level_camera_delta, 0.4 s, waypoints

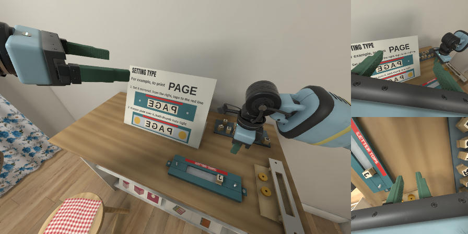R 219 366 253, 2 100 0, 50 -1 87, 27. L -133 76 257, 73 31 61, 61 11 -78, 110. Base. Camera 1273, 0 66 75, 100 0 0

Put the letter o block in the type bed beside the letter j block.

R587500619501523499500 L500500500 B500500500
